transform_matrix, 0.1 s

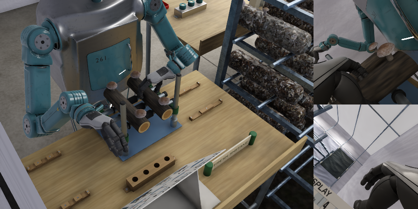R 585 -255 334, 82 0 -57, 57 0 82, 35, tips 15 22 124, 24 72 125, 6 72 126. L 299 68 153, -10 -36 -93, 1 93 -36, 60, tips 14 -8 124, 24 -83 125, 6 -83 126. Base. Camera 1066 -538 1066, -54 46 -70, 62 78 3
right matrix: -0.002 0.574 0.819 0.585 1.000 0.002 0.001 -0.255 -0.001 0.819 -0.574 0.334; gripper: 0.035; thumb: 0.015 0.022 0.124; index: 0.024 0.072 0.125; middle: 0.006 0.072 0.126
left matrix: -0.995 0.014 -0.098 0.299 0.049 0.933 -0.357 0.068 0.087 -0.360 -0.929 0.153; gripper: 0.060; thumb: 0.014 -0.008 0.124; index: 0.024 -0.083 0.125; middle: 0.006 -0.083 0.126
base: 0.000 0.000 0.000

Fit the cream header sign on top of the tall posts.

right matrix: -0.002 0.574 0.819 0.585 1.000 0.002 0.001 -0.256 -0.001 0.819 -0.574 0.334
left matrix: -0.995 0.015 -0.098 0.299 0.049 0.933 -0.357 0.068 0.086 -0.360 -0.929 0.153; gripper: 0.073; thumb: 0.015 -0.003 0.124; index: 0.024 -0.090 0.125; middle: 0.006 -0.091 0.126
